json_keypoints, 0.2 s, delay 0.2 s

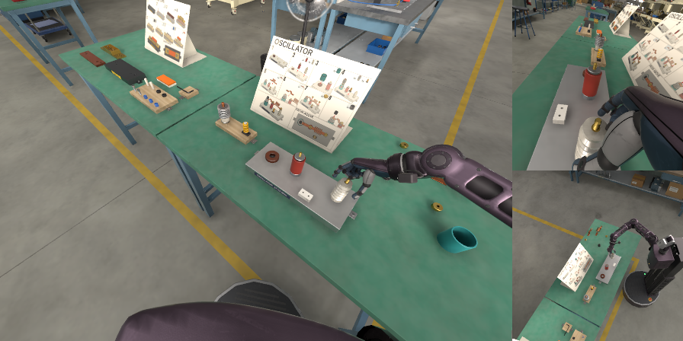R 447 -177 948, -29 36 -89, 78 63 0, 44, tips 13 1 104, 12 78 105, 5 37 63, -8 34 55, -18 33 50. Base. Head 11 54. Camera 123 11 1398, 58 11 -81, 19 -98 0
{"arm": {"points": [481.8, -220.1, 1054.3, 422.0, -197.3, 947.9, 471.6, -157.2, 947.7], "thumb": [12.7, 0.9, 104.3], "index": [12.0, 77.6, 105.1], "middle": [5.4, 37.0, 62.8], "ring": [-8.4, 34.0, 55.3], "little": [-17.7, 32.8, 49.7]}, "base": [0.0, 0.0, 0.000], "head": [0.190, 0.937]}

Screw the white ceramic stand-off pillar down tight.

{"arm": {"points": [476.5, -198.3, 1064.7, 428.2, -202.8, 950.5, 465.8, -151.8, 950.2], "thumb": [12.6, 0.4, 104.2], "index": [12.1, 77.7, 105.1], "middle": [5.2, 36.8, 62.1], "ring": [-8.5, 34.0, 54.7], "little": [-17.3, 32.8, 49.7]}, "base": [-0.1, 0.0, 0.000]}
